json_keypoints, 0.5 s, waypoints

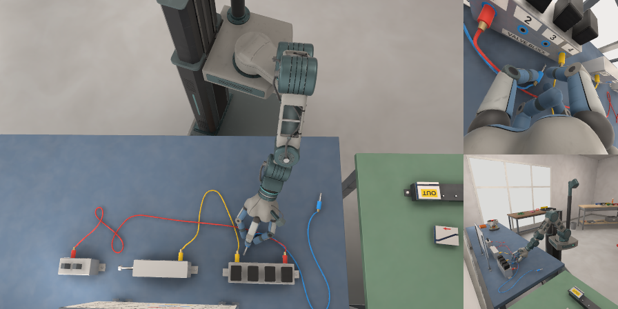R 264 -608 32, -5 -77 -64, -100 6 0, 20, tips 0 -20 157, 27 0 158, 0 20 158, 24 0 99. Base. Camera 307 -721 1292, -15 27 -95, 94 35 -5
{"arm": {"points": [270.4, -515.3, 108.4, 284.4, -608.9, 32.0, 244.0, -606.3, 32.1], "thumb": [0.0, -19.6, 157.2], "index": [26.6, 0.0, 157.7], "middle": [0.0, 19.9, 157.5], "ring": [23.7, 0.0, 98.6]}, "base": [0.0, 0.0, 0.000]}

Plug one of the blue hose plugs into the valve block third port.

{"arm": {"points": [269.7, -522.4, 88.0, 283.6, -616.9, 12.7, 243.4, -614.3, 12.8], "index": [26.5, 0.0, 157.7], "middle": [0.0, 20.0, 157.5], "ring": [23.7, 0.0, 99.4]}}
